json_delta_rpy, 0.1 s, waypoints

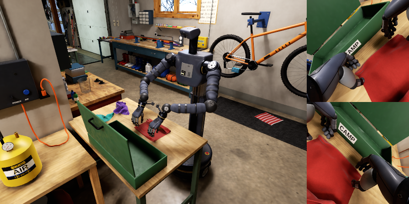R 601 -86 53, -2 3 -100, 98 21 -1, 39, tips 15 20 124, 21 74 126, 4 74 125, -13 75 122, -28 77 109. L 605 96 56, -3 -3 -100, -98 21 2, 39, tips 15 -20 124, 21 -74 126, 4 -74 126, -13 -75 122, -28 -77 109. Base. Camera 1371 953 926, -59 -66 -46, -74 68 -2

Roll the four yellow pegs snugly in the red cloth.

{"right": {"position": {"x": 10.7, "y": 0.2, "z": -22.4}, "rotation": {"roll": 0.7, "pitch": -3.7, "yaw": 0.0}, "grip": 0.40, "thumb": {"thumb_x": 0.3, "thumb_y": 0.5, "thumb_z": 0.0}, "index": {"index_x": 0.0, "index_y": -1.0, "index_z": 0.0}, "middle": {"middle_x": 0.0, "middle_y": -0.1, "middle_z": 0.0}, "ring": {"ring_x": 0.0, "ring_y": -1.0, "ring_z": 0.0}, "little": {"little_x": 0.0, "little_y": -0.3, "little_z": 0.0}}, "left": {"position": {"x": 14.8, "y": -0.2, "z": -24.1}, "rotation": {"roll": -0.6, "pitch": -3.8, "yaw": 0.5}, "thumb": {"thumb_x": 0.2, "thumb_y": -0.8, "thumb_z": 0.0}, "index": {"index_x": 0.0, "index_y": 1.0, "index_z": 0.0}, "middle": {"middle_x": 0.1, "middle_y": 0.6, "middle_z": -0.1}, "ring": {"ring_x": 0.0, "ring_y": 1.0, "ring_z": 0.0}, "little": {"little_x": 0.1, "little_y": 0.7, "little_z": 0.0}}}
